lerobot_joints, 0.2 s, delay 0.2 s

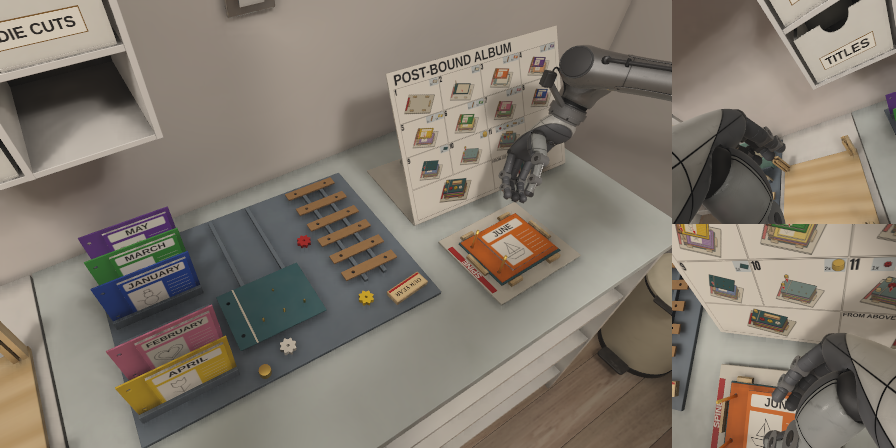R joints -13 73 3 87 106 -77 37, 371 -591 880, -28 82 -51, 60 -26 -76, 29, tips 15 28 134, 25 73 136, 6 74 135, -12 74 132. L joints 64 64 -48 117 59 -85 63, 673 249 1166, 0 0 -100, -100 0 0, 104, tips 9 10 133, 25 -112 135, 7 -113 135, -11 -113 131. Torso joints 787. Base. Camera 280 118 1473, 40 -54 -74, -81 -59 0
{"right_j1.pos": -13.0, "right_j2.pos": 73.2, "right_j3.pos": 2.7, "right_j4.pos": 86.5, "right_j5.pos": 105.6, "right_j6.pos": -77.1, "right_j7.pos": 36.6, "right_grip.pos": 28, "right_thumb_x.pos": 14.8, "right_thumb_y.pos": 28.1, "right_thumb_z.pos": 134.5, "right_index_x.pos": 25.0, "right_index_y.pos": 73.0, "right_index_z.pos": 135.6, "right_middle_x.pos": 6.2, "right_middle_y.pos": 73.6, "right_middle_z.pos": 135.4, "right_ring_x.pos": -11.7, "right_ring_y.pos": 73.6, "right_ring_z.pos": 131.6, "left_j1.pos": 64.4, "left_j2.pos": 63.9, "left_j3.pos": -48.1, "left_j4.pos": 117.1, "left_j5.pos": 58.6, "left_j6.pos": -85.4, "left_j7.pos": 62.8, "left_grip.pos": 100, "left_thumb_x.pos": 8.8, "left_thumb_y.pos": 9.9, "left_thumb_z.pos": 133.1, "left_index_x.pos": 24.9, "left_index_y.pos": -112.5, "left_index_z.pos": 134.8, "left_middle_x.pos": 6.5, "left_middle_y.pos": -112.5, "left_middle_z.pos": 135.3, "left_ring_x.pos": -11.3, "left_ring_y.pos": -113.2, "left_ring_z.pos": 131.3, "t1.pos": 786.6, "forward.pos": 0.0, "left.pos": 0.0, "turn_left.pos": 0.0}

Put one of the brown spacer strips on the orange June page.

{"right_j1.pos": -16.9, "right_j2.pos": 69.4, "right_j3.pos": 7.9, "right_j4.pos": 97.9, "right_j5.pos": 98.6, "right_j6.pos": -64.6, "right_j7.pos": 25.8, "right_grip.pos": 28, "right_thumb_x.pos": 15.1, "right_thumb_y.pos": 28.6, "right_thumb_z.pos": 134.5, "right_index_x.pos": 25.0, "right_index_y.pos": 73.0, "right_index_z.pos": 135.6, "right_middle_x.pos": 6.2, "right_middle_y.pos": 73.4, "right_middle_z.pos": 135.3, "right_ring_x.pos": -11.6, "right_ring_y.pos": 73.3, "right_ring_z.pos": 131.6, "left_j1.pos": 64.4, "left_j2.pos": 63.9, "left_j3.pos": -48.1, "left_j4.pos": 117.1, "left_j5.pos": 58.5, "left_j6.pos": -85.4, "left_j7.pos": 62.9, "left_grip.pos": 100, "left_thumb_x.pos": 8.8, "left_thumb_y.pos": 9.9, "left_thumb_z.pos": 133.1, "left_index_x.pos": 24.9, "left_index_y.pos": -112.5, "left_index_z.pos": 134.8, "left_middle_x.pos": 6.5, "left_middle_y.pos": -112.5, "left_middle_z.pos": 135.3, "left_ring_x.pos": -11.3, "left_ring_y.pos": -113.2, "left_ring_z.pos": 131.3, "t1.pos": 786.8, "forward.pos": 0.0, "left.pos": -0.1, "turn_left.pos": 0.0}
